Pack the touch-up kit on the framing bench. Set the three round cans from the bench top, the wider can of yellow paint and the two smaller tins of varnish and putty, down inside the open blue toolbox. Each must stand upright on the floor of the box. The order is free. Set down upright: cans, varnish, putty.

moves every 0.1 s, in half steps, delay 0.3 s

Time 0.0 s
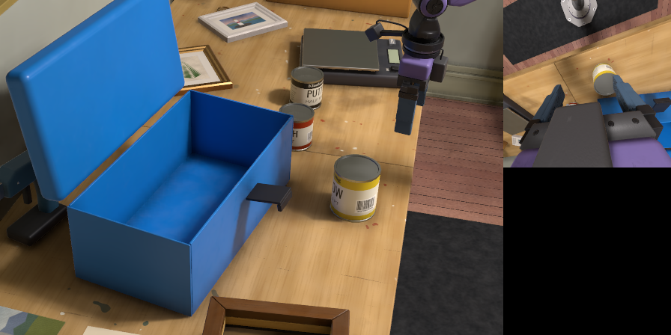C535 R574691569499600502465502406094e637610577

hold
R500500500500520500500
R500500500500550500500
R500500500499576502500
R500500500499596502500
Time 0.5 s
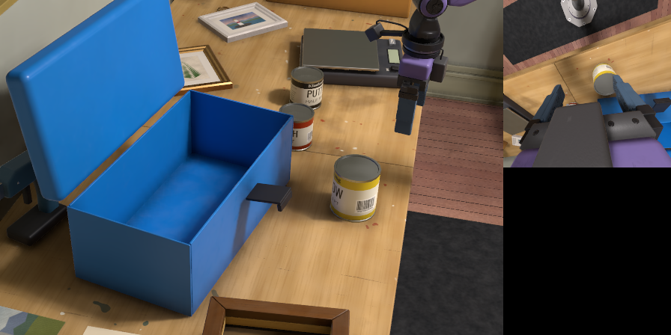C535 R574691569499600502460502409094e637610577

R500500500499606502500
R500500500499608502500
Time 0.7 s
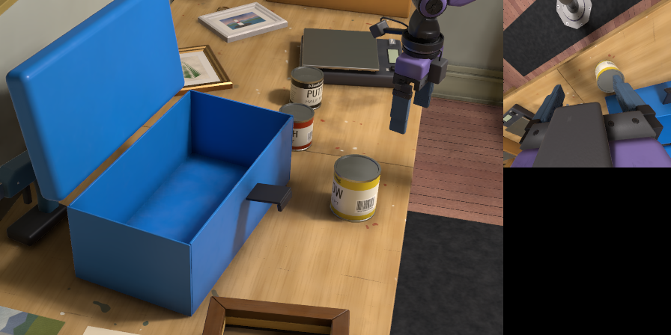C535 R574691569499600502436501423094e638610576

R500500500499608502500
R500500500500608500500
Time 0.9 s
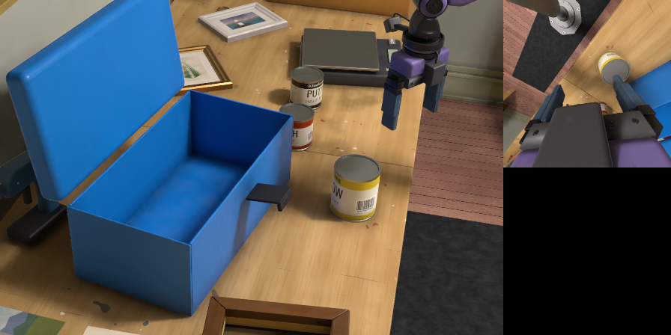C535 R574691569499600502411500455094e638610576

R500500500500608500500
R500500500499608502500
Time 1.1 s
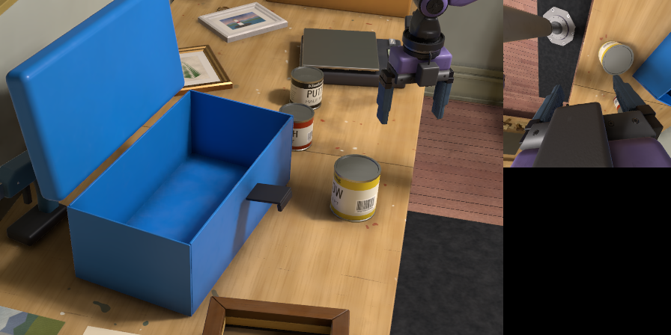C535 R574691569499600502400499495094e638610575

R500500500499602502500
R500500500499590502500e500500500
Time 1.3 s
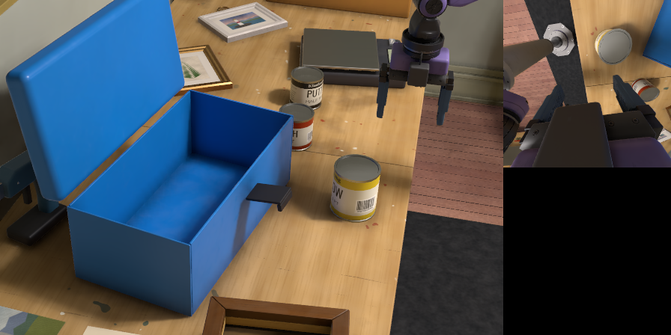C535 R574691569499600502407499536094e638611574

R494502508501562502500
R484506524501528502500
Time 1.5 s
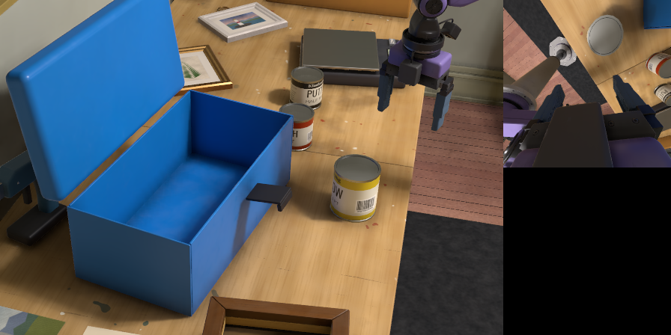C535 R574691569499600502427498569094e638611573

R472512544497516505500
R459516563497520511500
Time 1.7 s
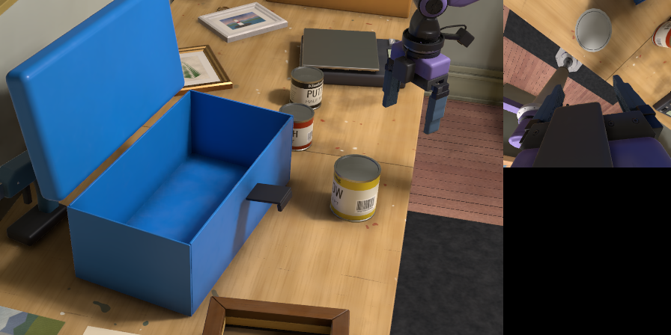C535 R574691569499600502447497585094e638611574

R451520572496526516500
R449522572497530518500
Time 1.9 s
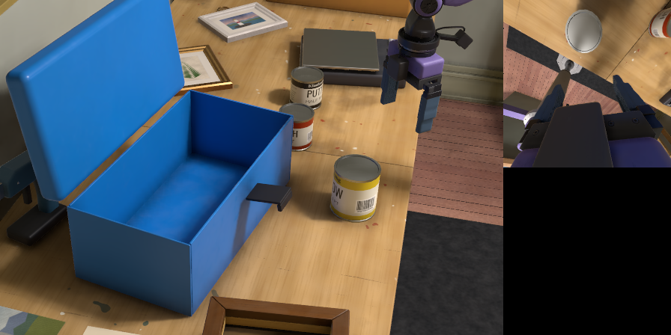C535 R571692574497600501453497588094e635610574

R448522568498530520500
R448522568498530520500
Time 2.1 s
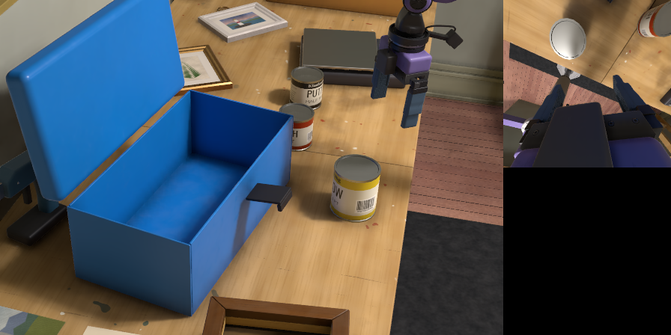C535 R565695582492600501462496592094e631610575

R445524567498530520500
R445526565497532518500
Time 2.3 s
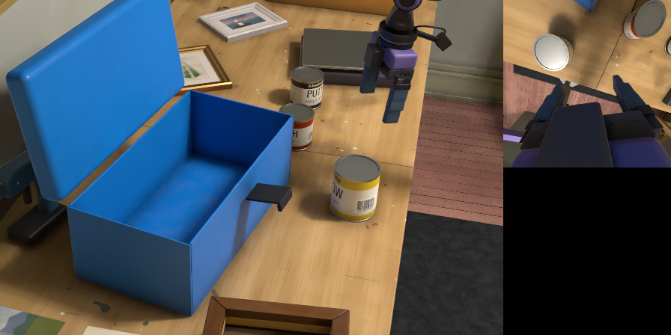C535 R560697590485599501474495596094e628611577

R441526562498532520500
R439528560498530520500
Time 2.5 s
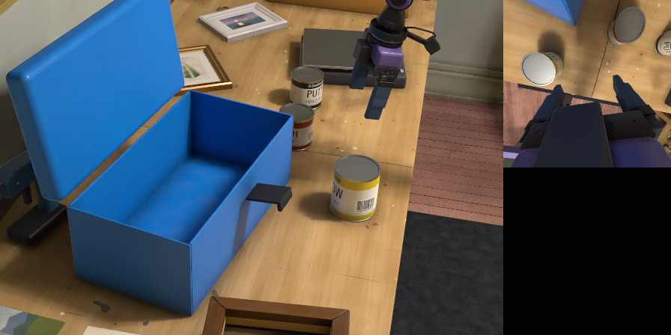C535 R554700597478598502485495599094e623611580

R437532555497530518500
R434536550497530518500
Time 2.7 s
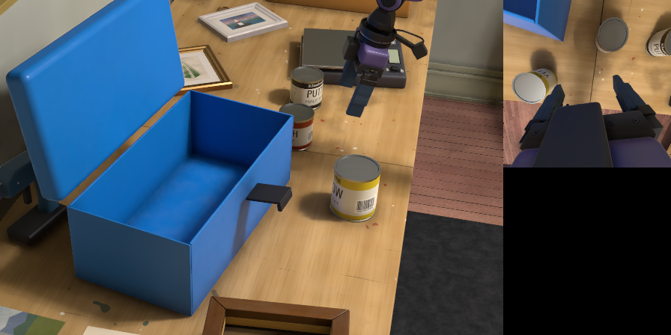C535 R547703604472596504498496600094e618613583

R435536541498524515500
R440534531499516511500
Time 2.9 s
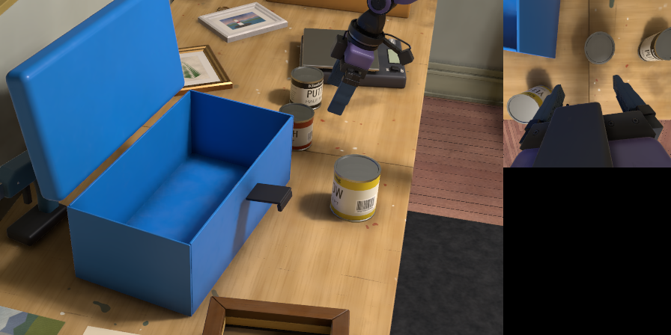C535 R540706611466594506510497599094e612615586

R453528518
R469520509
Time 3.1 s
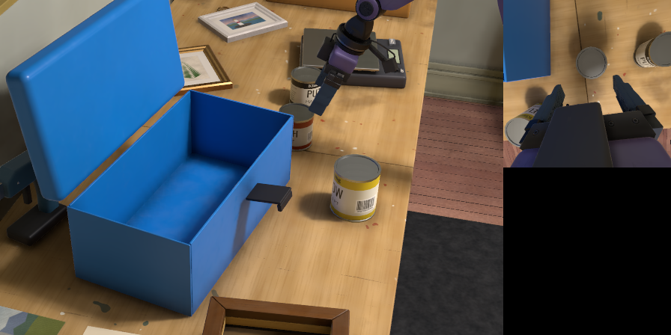C535 R533711616462592509520499598094e605618589

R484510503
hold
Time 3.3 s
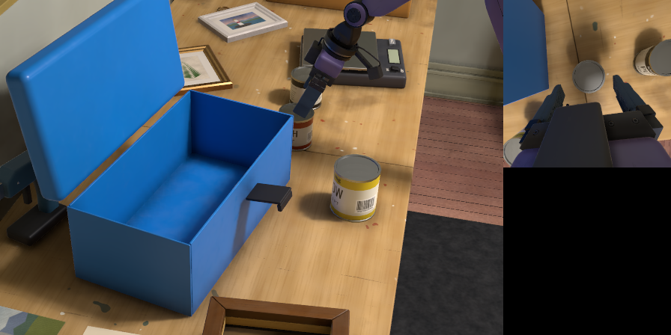C535 R528714618460591510523500597094e600621591

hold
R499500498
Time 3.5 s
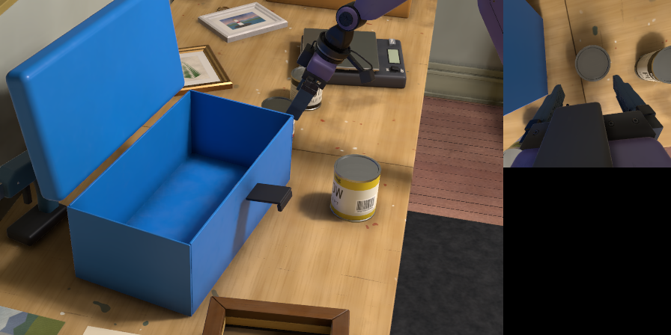C535 R526715619460591510523500597094e598622591

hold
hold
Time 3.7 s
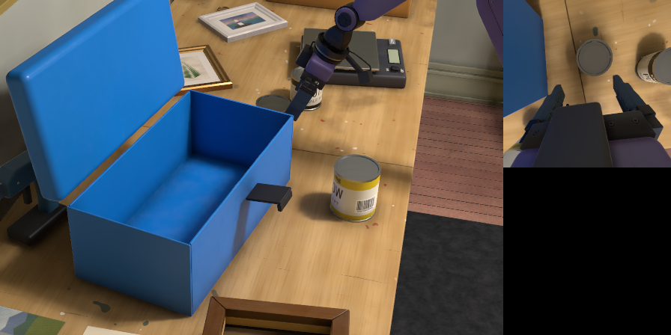C535 R526715619460591510523500597094e598622591

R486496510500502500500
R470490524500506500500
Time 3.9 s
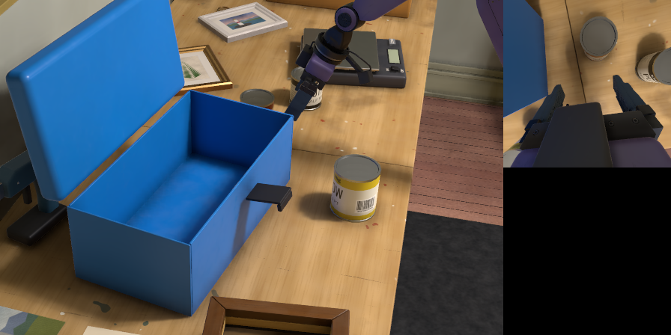C535 R526715618460591510523500597094e598622591

R449488539501510502500
R432488550501514502500
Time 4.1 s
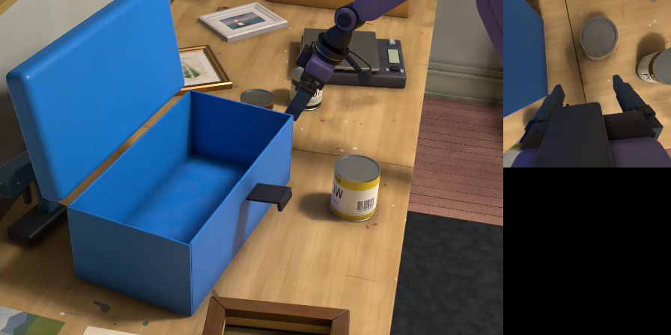C535 R525715619460591510523500597094e597623592

R432498544501512502500
R441508533501508502500
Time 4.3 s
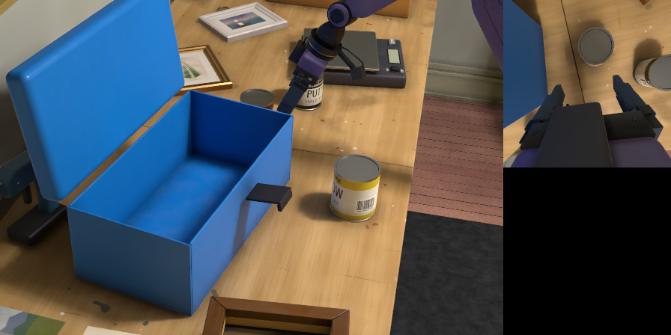C535 R519714623460591512527500596094e593625593

R460510521501504502500
R478510511
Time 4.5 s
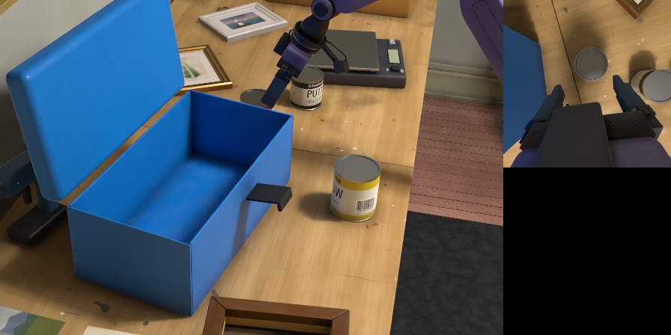C535 R511713629460591513532500595094e588629595

R489506505
hold
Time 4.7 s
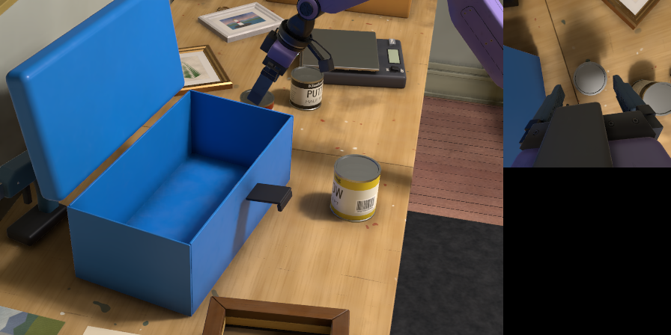C535 R507714631460590514533500594094e584633596

hold
hold
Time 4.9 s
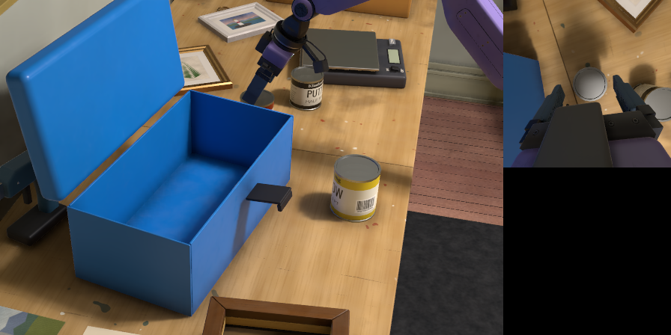C535 R505715632460590514533500594094e583634597

R499516502
R496532507
R496538507
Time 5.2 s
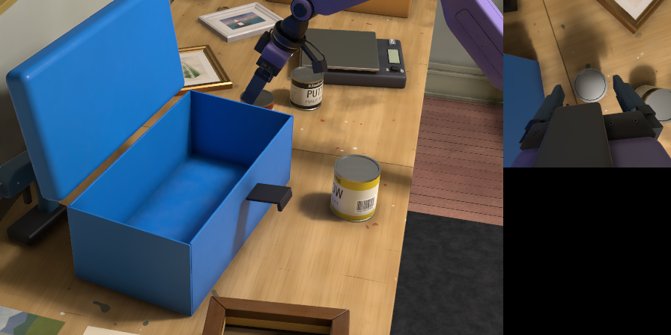C535 R505715632459590514533500594094e583634596

R495538506
R494532502
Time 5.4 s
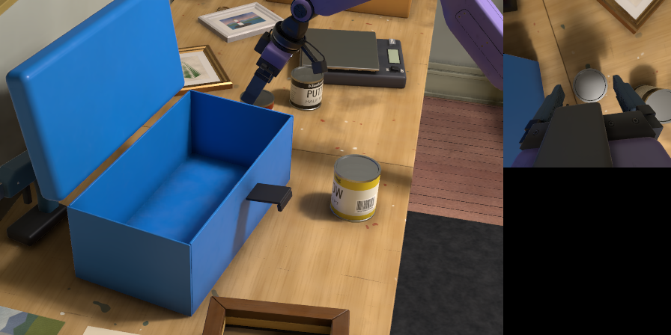C535 R505718632459590514533500594094e581636597

R494526502
R496522501
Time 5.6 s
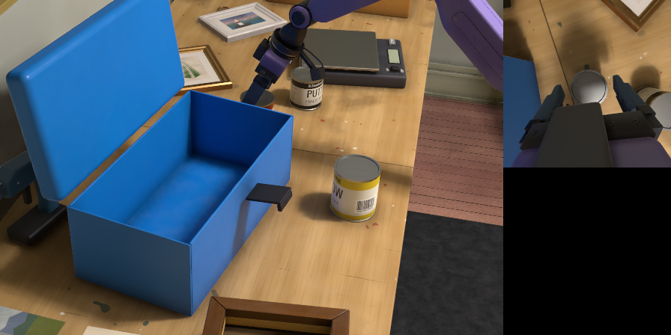C535 R505722633459590514533500594094e580638598

R496520501
R496520501
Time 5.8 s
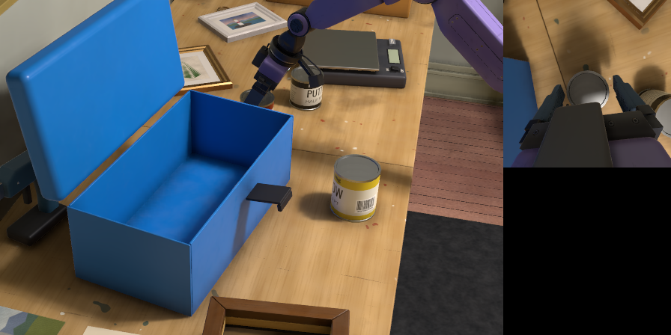C535 R504725633459590514533500594094e579640599

R496520501
R498512501
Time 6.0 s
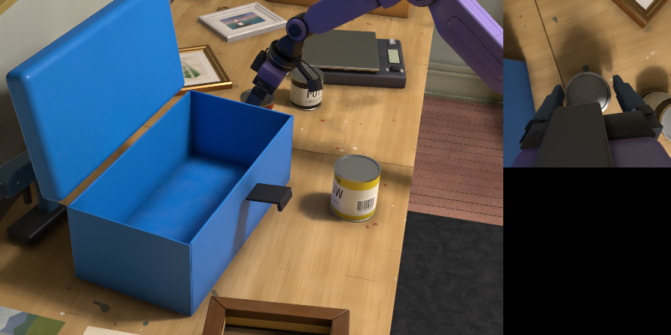C535 R504728633459590514533500594094e578641599

hold
hold
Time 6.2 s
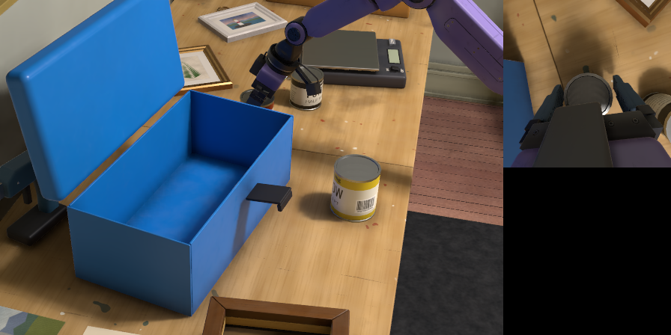C535 R503730633459590514533500594094e577642600

R500500500500500500460
R500500500500500500460
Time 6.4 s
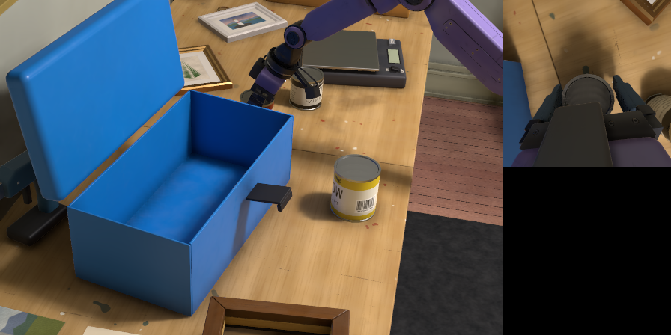C535 R503731633459590514533500594094e577643600

R500500500500500500460
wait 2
R500500500500500500460
R500500500500500500490
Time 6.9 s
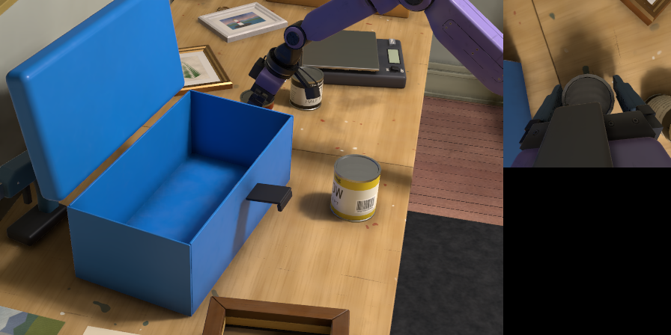C535 R503731633459590514533500594086e577643600

R500500500500500500490
R500500500500500500490
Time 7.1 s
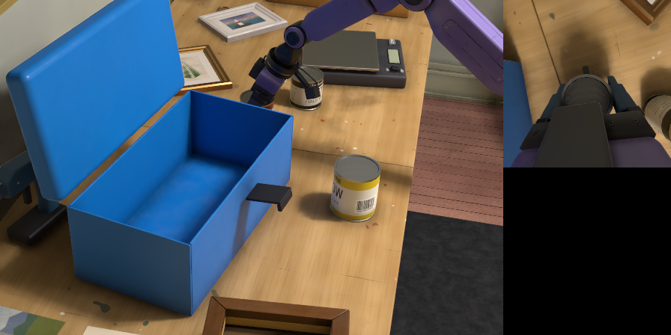C535 R503731633459590514533500594076e577643600

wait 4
R501482498
R500460492
R495428485
R491404478
R484396469500504500500
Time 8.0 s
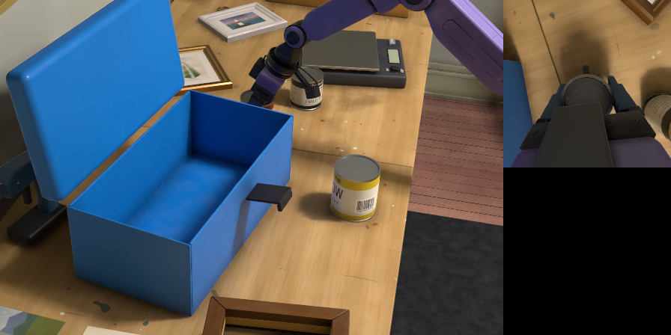C535 R503729633459590514533500594076e578640599

R478400461500506500500e513472467
R471404454500508500500
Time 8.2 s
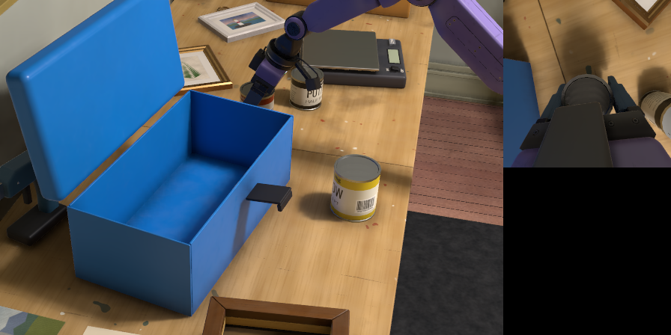C535 R502720631459590514533500594076e580636596

R470410451500512500500
R465420440500514500500
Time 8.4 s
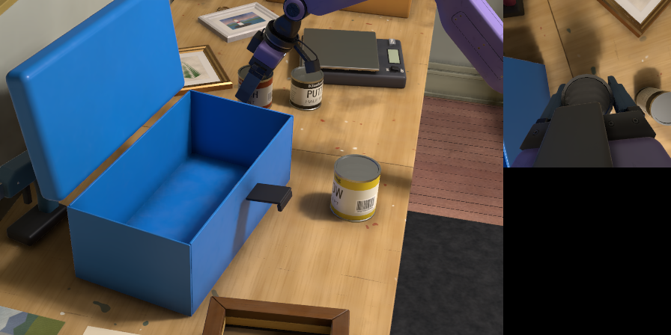C535 R500709627460590515535500594076e581632592

R461428433501514502500
R457444421501512502500
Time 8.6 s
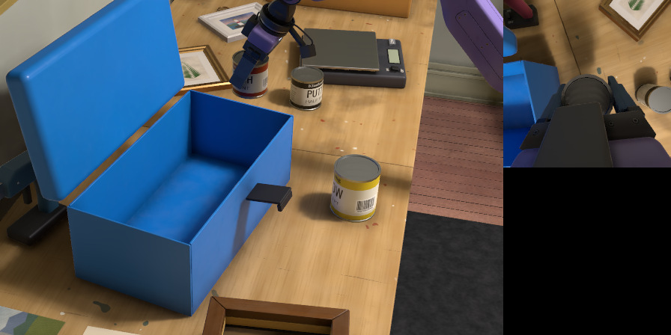C535 R497698622461590516538500592076e581631588

R457460415500512500500
R457486408500514500500
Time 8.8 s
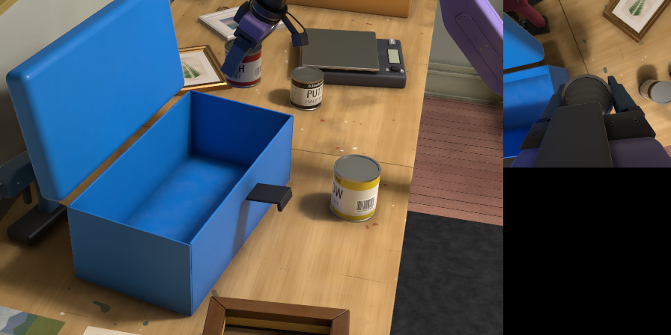C535 R493690615462590519543500590076e578630582

R457510408500514500500
R458536417500512500500
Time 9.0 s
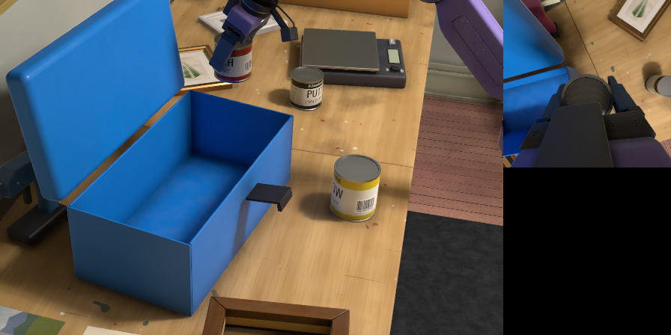C535 R488684606462590521548500588076e575631576

R459550433500508500500
R470548455500504500500
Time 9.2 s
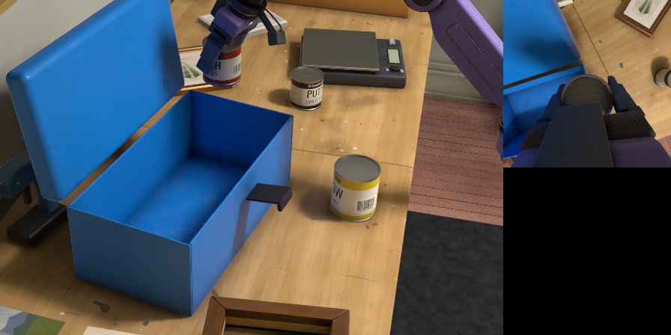C535 R484684595463590523553500585076e570633570

R480534477
R491516492
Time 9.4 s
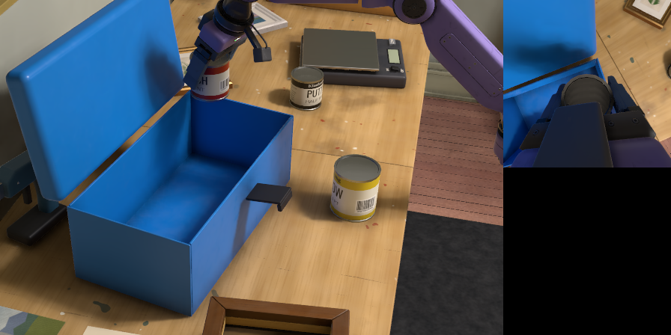C535 R479688587465590524556500583076e565637565

hold
hold
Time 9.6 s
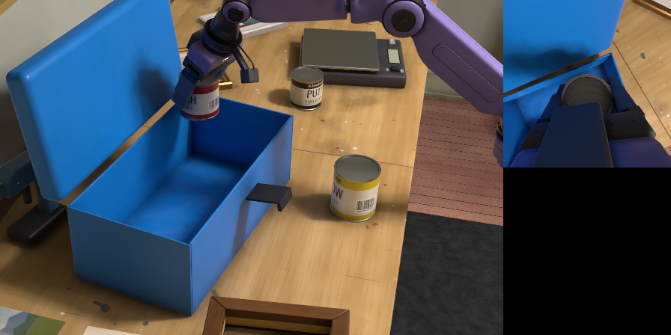C535 R476693583465590525557500582076e563640564

R499498498500502500500
R500500500
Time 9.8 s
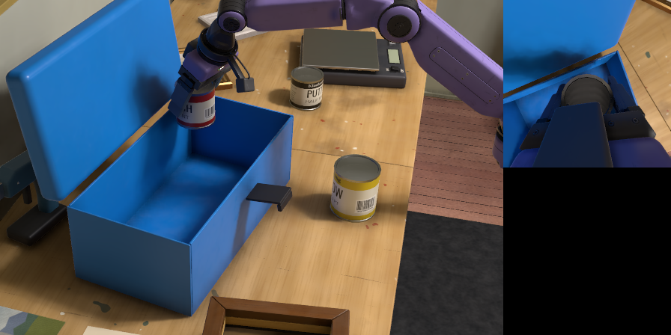C535 R475695582465590525557500582076e563640564

R500518500
R502540499
